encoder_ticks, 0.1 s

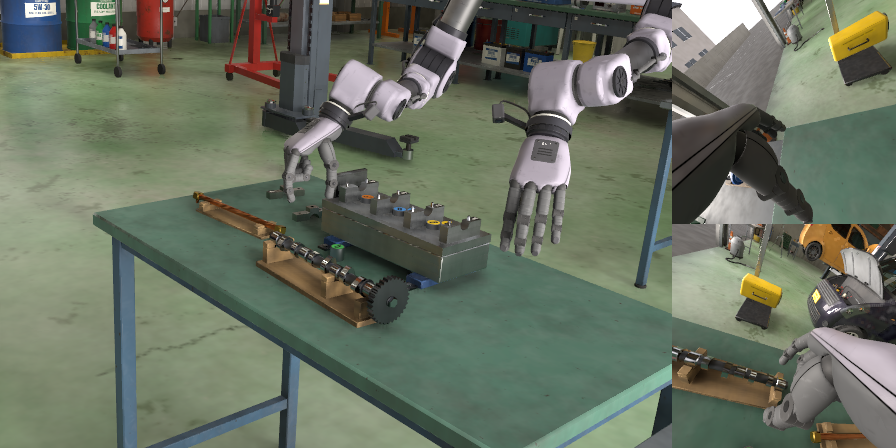R joints 1 21 92 -2 -62 55, 495 -451 143, 12 11 -99, 70 -71 0, 42, tips 15 7 124, 24 85 125, 5 43 74, -11 41 66, -27 38 59. L joints 59 -18 21 157 46 -156, 705 -47 209, 0 0 -100, -100 0 0, 96, tips 15 12 123, 26 -105 124, 5 -106 125, -16 -106 122, -40 -102 103. Torso joints 620. Base. Camera 1891 70 609, -90 -30 -33, -34 94 6
2063,2282,3090,2020,1348,2669,42,15,7,124,24,85,125,5,43,74,-11,41,66,-27,38,59,2716,1844,2282,3829,2569,269,96,15,12,123,26,-105,124,5,-106,125,-16,-106,122,-40,-102,103,620,0,0,2048

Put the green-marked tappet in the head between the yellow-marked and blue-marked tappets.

2034,2326,3102,2161,1415,2506,42,15,7,124,24,86,125,5,43,74,-12,41,66,-27,38,59,2715,1844,2284,3829,2569,269,96,15,12,123,26,-105,124,5,-106,125,-16,-106,122,-40,-102,103,620,0,0,2048
